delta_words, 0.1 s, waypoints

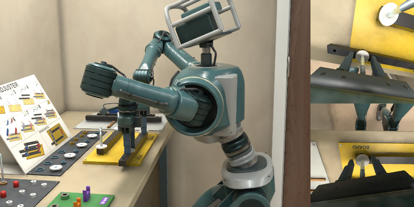R -55 465 1687, 0 100 0, 6 0 -100, 51. L -98 465 1450, 0 100 0, 18 0 98, 51. Base. Camera 516, 0 21 98, 100 2 0

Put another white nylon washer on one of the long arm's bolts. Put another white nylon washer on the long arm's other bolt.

R up 1 tipaway 0 open 2 L up 1 tipaway 0 open 1 B501500500
